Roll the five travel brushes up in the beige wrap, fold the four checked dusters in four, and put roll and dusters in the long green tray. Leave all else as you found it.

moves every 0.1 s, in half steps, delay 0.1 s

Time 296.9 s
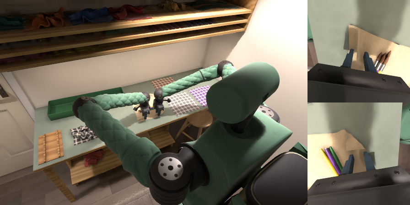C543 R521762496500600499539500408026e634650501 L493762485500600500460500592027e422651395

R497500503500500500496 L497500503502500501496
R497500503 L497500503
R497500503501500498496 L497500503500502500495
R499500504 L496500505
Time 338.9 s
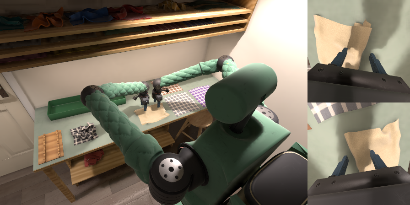C543 R518752515500600499540500408066e632641502 L491752503500600500461500592067e431641405

hold
hold
hold
R497506497 L500504497
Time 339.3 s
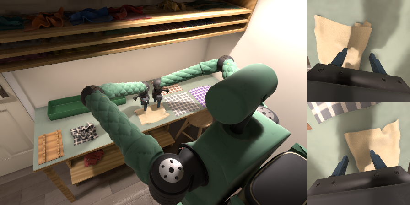C543 R519752515500600500539500408066e632641502 L491752503500600500461500592067e431641405

R495514496 L497512497
R495518496 L497520497
R494520498 L497522497
R495522496 L497524497
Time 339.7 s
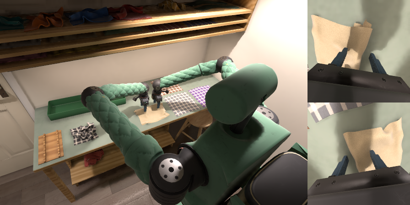C543 R518755515500600500539500408066e631643502 L491755503500600500461500592067e432643405

R497522497 L496522499
R496518499 L496518499
R497512497 L497514497
R498506496
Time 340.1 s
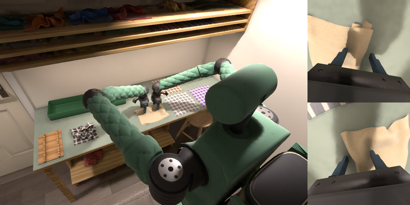C543 R517761515500600500539500408066e629646502 L490760503500600500461500592067e432647405

hold
hold
hold
R500498497500500500497 L501498498500500500497
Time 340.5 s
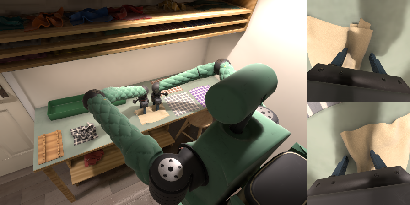C543 R517762515500600500539500408066e629647502 L490762503500600500461500592067e432648405

hold
hold
R501498498501500498497 L500498497501500498497
hold
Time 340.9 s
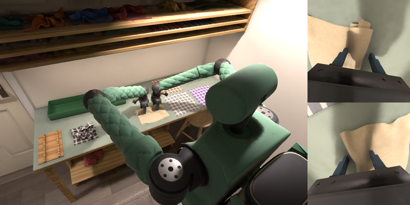C543 R517762515500600499539500408063e629647502 L490762503500600500461500592064e432648405

R498498499500500500497 L497498497500500500497
L498496499e514510512
R500498497500500500497e484506500 L500496497500500500497
L500498497
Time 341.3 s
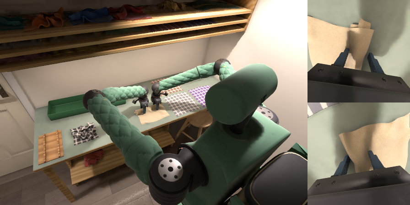C543 R517762515500600499540499408057e629647502 L490762503500600499461501592058e433647406

R498496499503500500497 L500498497502500501497
hold
R500498497500500500497 L500496497500500500497
hold
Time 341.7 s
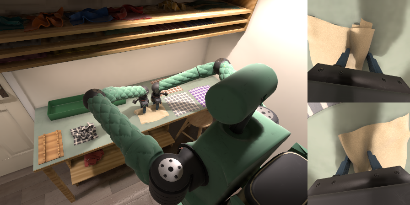C543 R517762515500600500540500408051e628646502 L490762503500600500461500592052e433647406

R501496498500500500497 L498498499500500500497
hold
R500498497502500501497 L500496497501500498497
hold
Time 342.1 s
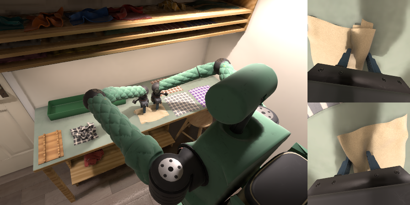C543 R517762515500600499540499408045e628646502 L490762503500600499461501592046e433647406

R500498497500500500497 L500498497502500501497
hold
R498498499501500498497 L500498497500500500497
hold
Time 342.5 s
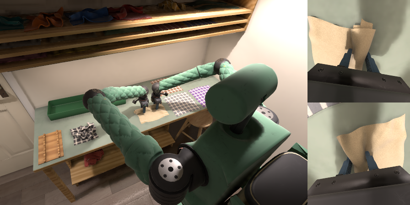C543 R517762515500600499540499408039e628647502 L490762503500600500461500592040e432647406

R500496497500500500497 L498500499500500500497
hold
R501498498500500500497 L501498498500500500497
hold
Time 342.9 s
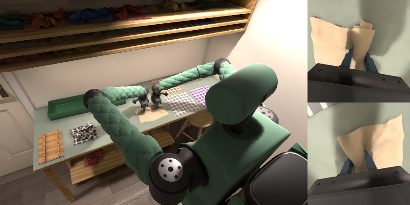C543 R517762515500600499540499408035e628646502 L490762503500600499461501592035e433647406

hold
hold
hold
hold
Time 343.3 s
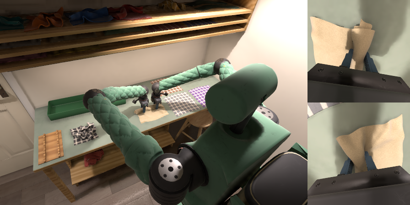C543 R517762515500600499540499408034e628646502 L490762503500600499461501592034e433647406

hold
hold
hold
hold
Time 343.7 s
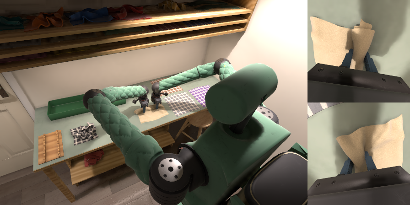C543 R517762515500600499540499408034e628646502 L490762503500600499461501592034e433647406

hold
hold
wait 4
R500496497
R498486499 L498488499
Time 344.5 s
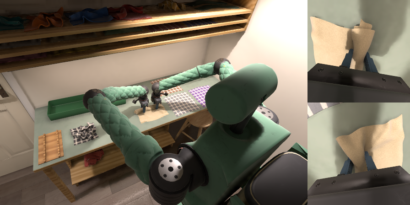C543 R517762515500600499540499408034e628646502 L490762503500600499461501592034e433647406

R498476499 L498478499
R497468500 L498470499
R497464500 L497464500
R496460505 L496458505e508490507
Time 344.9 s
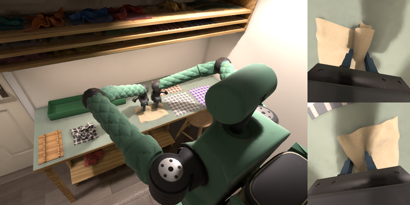C543 R517758515500600499540499408034e629645502 L490758503500600499461501592034e432645405

R496458507 L496456507
R494454510 L494452510
R491452513e483486501 L491452513
R489448519 L489450519
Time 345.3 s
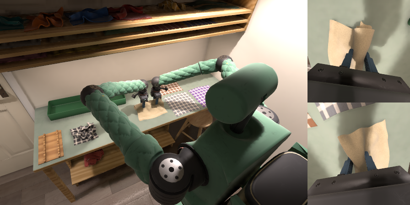C543 R516748518500600499540499408034e630641502 L489748506500600499461501592034e431640405

R487450521e484500500 L487452521e514494512
R486454522e479494500 L486454522e517496514
R486456525 L485454527e520498517
R482458530 L484456531
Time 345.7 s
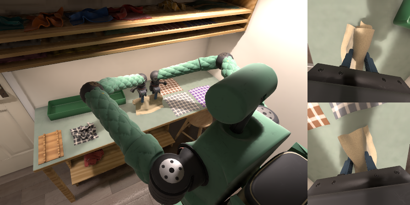C543 R513738523500600499540499408034e629636502 L486738511500600499461501592034e432636405

R483460533 L483460533
R484466528 L485466530
R485470524 L488470524
R491480511 L492482512
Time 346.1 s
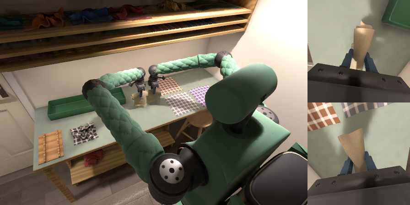C543 R509731530500600499540499408034e626633502 L482730519500600499461501592034e435633407

R496490502
hold
hold
hold
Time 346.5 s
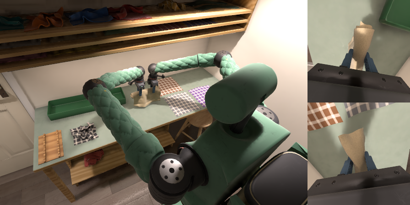C543 R509729532500600499540499408034e626632502 L482729520500600499461501592034e435633408

R496506505 L496504505
R493514508 L495514509
R497522500 L497522503
R502526491e482522500 L502526491e514530512
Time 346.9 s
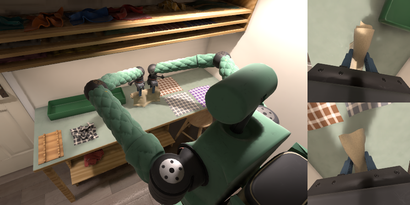C543 R508732533500600499540499408034e624634502 L481732521500600499461501592034e436635409

R507530482e484522500 L508530481e508528509
R510530477 L512530476503500500500e505528507
R511530475 L514530475e506528505
R511530475 L511530475
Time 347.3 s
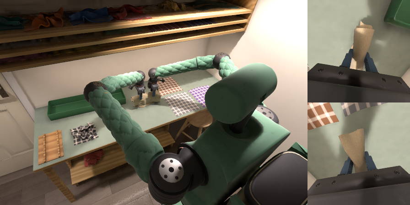C543 R510739530500600499540499408034e625636502 L483739518500600500461500592034e435637408

R510528477 L510528477
R508526478 L508526478
R510524477 L510526477
R510522477 L510522477
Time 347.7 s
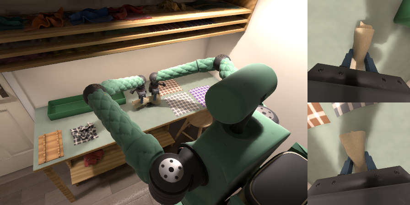C543 R512746525500600499540499408034e626639502 L485746513500600500461500592034e434640407

R508522478 L510520479
R510522479e490518499 L508520481
R508522481 L508522481
R507520482 L507522482
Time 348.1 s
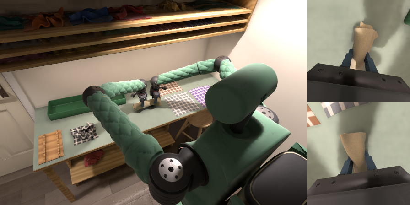C543 R514752521500600500539500408034e627642502 L487752509500600500461500592034e433643406

R507520482 L507522482e512524510
R506518484 L507518485
R506516487 L506514487
R505514488 L505514488
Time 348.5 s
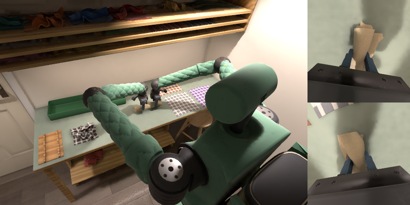C543 R515757518500600499539499408034e628644502 L488757506500600500461500592034e433644406

R503512490 L503510490
R502510491 L502510491
R502508494 L502510494
R501508496 L501510496
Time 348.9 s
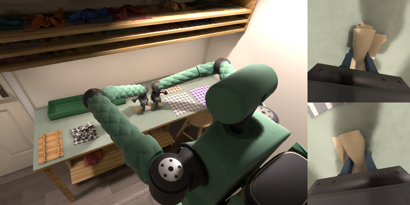C543 R516760516500600499540499408034e628646502 L489760504500600500461500592034e432646406

hold
L500500497
hold
hold
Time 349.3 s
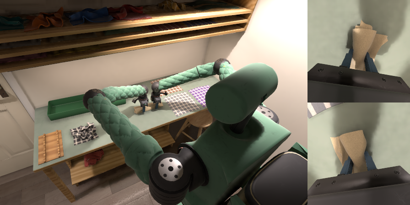C543 R516761516500600499540499408034e628647502 L489761504500600500461500592034e433647406

hold
hold
R498486499 L498488499
R496474502e487496500 L497476503
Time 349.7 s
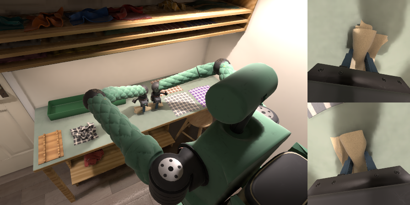C543 R516761516500600499540499408034e628647502 L489761504500600500461500592034e433647406

R496464505e486488501 L496466505
R496462507 L496462507e509496508
R492460512 L492460512
R489454519 L487454521
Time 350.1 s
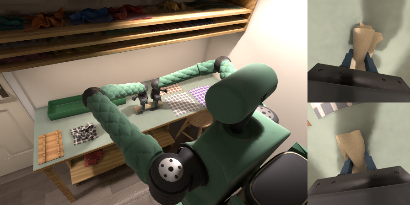C543 R516756517500600499540499408034e628643502 L489756506500600500461500592034e432644405

R486458522 L488458524
R484454528 L485454527
R485456527 L485456527
R488456524e483506501 L488456524e521498518
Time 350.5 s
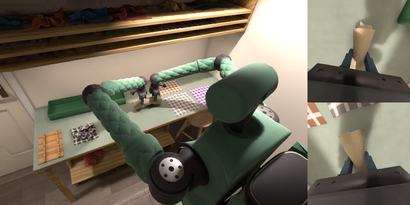C543 R512745524500600499540499408034e627639502 L485745512500600500461500592034e433640406

R489460516 L489458519e520496517
R491462513 L491460513
R491464511e477490499 L492466509
R492472506 L495472506e514508512
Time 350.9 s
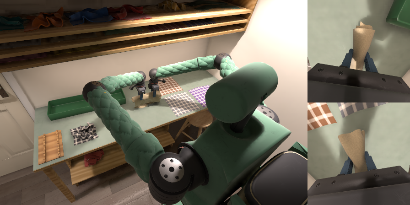C543 R510737528500600499540499408034e627637502 L483737517500600500461500592034e434636407

R496482502e482506500 L496482502
Re483516501
hold
hold
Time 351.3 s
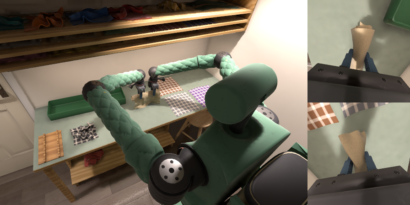C543 R510735529500600499540499408034e626634502 L483735517500600500461500592034e434635407

hold
hold
hold
hold
hold
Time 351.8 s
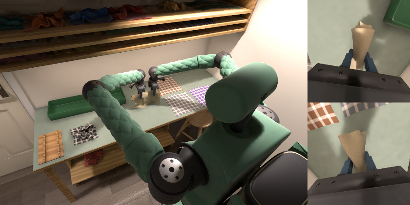C543 R510735529500600499540499408034e626634502 L483735518500600500461500592034e434635407

R503496490 L503498490
R507498482 L507498482
R510500477 L510498477
R512500474 L511500475
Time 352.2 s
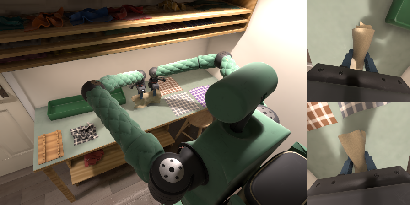C543 R511735527500600499540500408034e627634502 L484735515500600500461500592034e434634407

R512500474 L512502474
R512502474 L513502472
R513504472 L513502472
R512504471 L513504472e503508503
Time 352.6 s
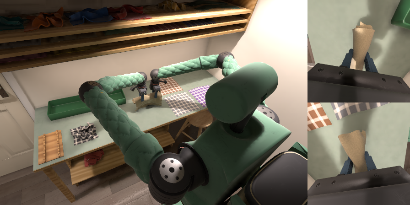C543 R514736522500600500540500408034e630634502 L487736510500600500461500592034e431634405

R512506471e494510500 L512508471
R513510469e494508500 L513510469
R513512469e494510500 L515510470
R513514469 L515514470
